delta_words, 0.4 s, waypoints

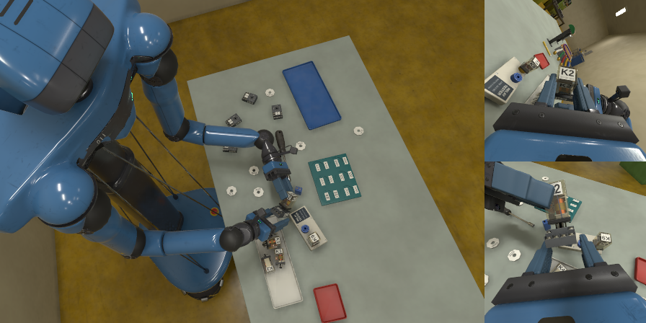R 10 1339 383, 69 56 47, 67 -23 -71, 54. L 41 1296 447, 34 10 -94, -56 -78 -28, 34. Base. Camera 2294, -8 91 41, 100 9 0

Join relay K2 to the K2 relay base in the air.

R right 1 away 1 close 40 L right 0 tipaway 0 close 10 B500500500
